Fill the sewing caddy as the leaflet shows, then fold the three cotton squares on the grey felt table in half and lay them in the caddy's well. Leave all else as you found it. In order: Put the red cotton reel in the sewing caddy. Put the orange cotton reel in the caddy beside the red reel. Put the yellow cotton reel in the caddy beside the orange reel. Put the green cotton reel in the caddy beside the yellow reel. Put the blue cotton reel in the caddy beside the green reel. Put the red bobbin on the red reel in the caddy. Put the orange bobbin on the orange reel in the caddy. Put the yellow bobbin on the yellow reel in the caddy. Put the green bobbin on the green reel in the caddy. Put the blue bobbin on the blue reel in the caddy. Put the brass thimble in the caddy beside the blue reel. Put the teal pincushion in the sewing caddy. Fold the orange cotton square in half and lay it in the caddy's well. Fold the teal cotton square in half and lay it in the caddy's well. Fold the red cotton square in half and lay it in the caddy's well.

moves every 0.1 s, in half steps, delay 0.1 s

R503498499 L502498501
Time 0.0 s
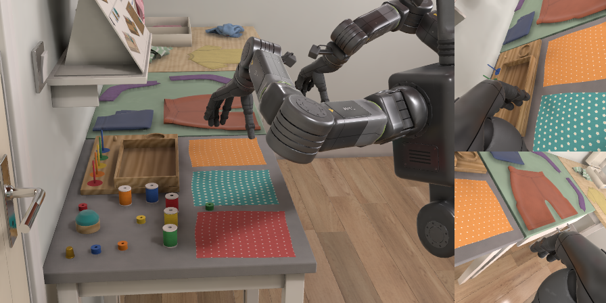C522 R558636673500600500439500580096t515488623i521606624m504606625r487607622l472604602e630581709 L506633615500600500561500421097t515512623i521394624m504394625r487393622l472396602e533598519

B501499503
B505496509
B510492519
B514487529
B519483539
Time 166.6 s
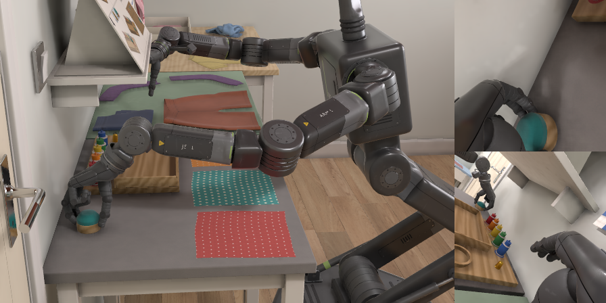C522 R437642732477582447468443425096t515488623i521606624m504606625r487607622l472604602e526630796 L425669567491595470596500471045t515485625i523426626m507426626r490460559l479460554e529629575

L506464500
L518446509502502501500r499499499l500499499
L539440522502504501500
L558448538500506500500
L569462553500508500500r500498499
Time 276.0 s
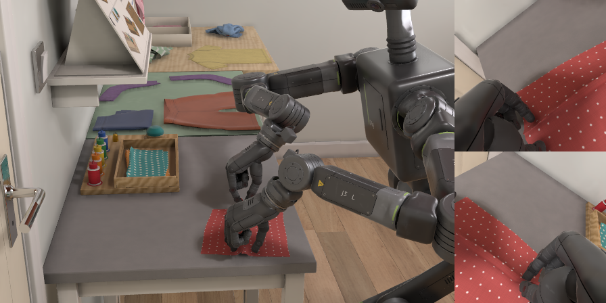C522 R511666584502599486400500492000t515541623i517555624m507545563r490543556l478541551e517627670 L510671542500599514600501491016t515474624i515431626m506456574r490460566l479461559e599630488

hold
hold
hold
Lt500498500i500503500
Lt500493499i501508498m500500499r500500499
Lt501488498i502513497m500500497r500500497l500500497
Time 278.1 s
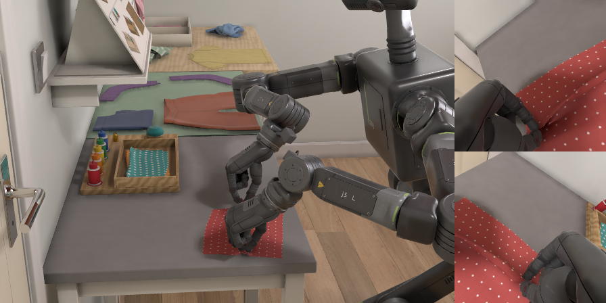C522 R511666584502599486400500492000t514542623i517555624m507545563r490543556l478541551e517627670 L510671542500599515600501491000t516460622i517447623m506455563r490458556l478458551e599630488

Lt500491497i501508497r500499500
L501502503
L501498503
R501496503499500502500 L501492503
R502494501 L501486503499500502500
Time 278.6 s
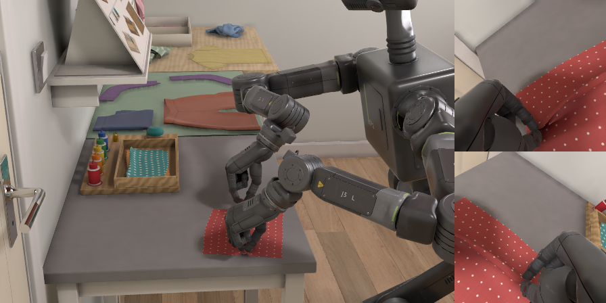C522 R510666584502599486400500492000t514542623i517555624m507545563r490543556l478541551e517627670 L510671542500599515600501491000t516460622i517448624m506455563r490457556l478458551e599630488

R501494503500500504500 L504480501t500493498i501506498
R504494501500500504500 L504476501501502503500t500497500i500502500
R504494501499500504500 L502478501501502503500t500499500i500501500m500501501r500501501l500500501
L500482500i500502499m500501502
R501496503499500502500 L501486503t500498500i500503499r500501501l501501501
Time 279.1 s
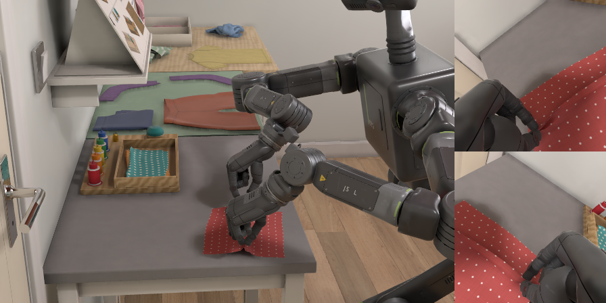C522 R511665584499599485400497492000t514542623i517555624m507545563r490543556l478541551e517627670 L510667542498599515599503490000t515459623i517447624m507455563r490457556l478458551e599628487

R501492503 L501486503r500500501l501501501
R501486503 L501482503m500500501
R501480503 L501474503t501496499i501504499
R501476503 L501472503t500500501i500499501m500501510r500502509l500502507
R502478501 L501476503t500498501i500501501
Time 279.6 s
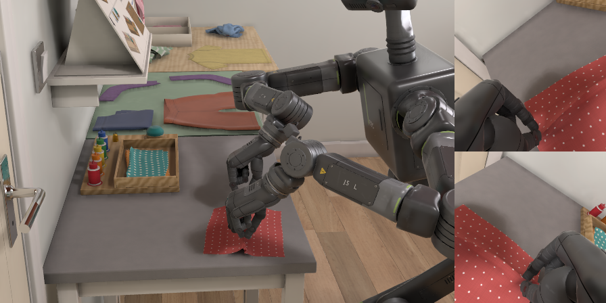C522 R510662584498599485400497492000t514542623i517555624m507545563r490543556l478541551e517626670 L510662542498599515599503490000t515459623i517447624m507456565r490458558l479459553e599628487

R502486501 L502484501i500502501
L502492501t500497499i500503499r500500501
Lt501490496i502510496m500500498r500500498l501500499
Lt501489496i502511496m500500497r500500497l501499497
Lt500495499i500505499m500500497r500500497
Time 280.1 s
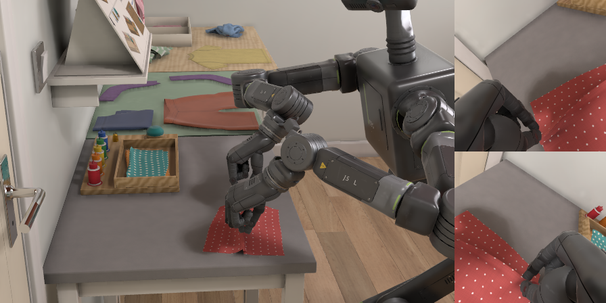C522 R510660584498599485400497492000t514542623i517555624m507545563r490543556l478541551e517624669 L510660542498599515599503490000t515458624i517448625m507457573r490460565l479461558e598628487

L501498503t500497499i500503499
L500500504500498500500t500502500i499498500m500500501r500500501l500500501
L500504506501496498500t500510500i499490500m500500502r500500502
L499508508501496498500t500512500i499488500m500500503l500500502
L499510508501494498500r500500502l500500502
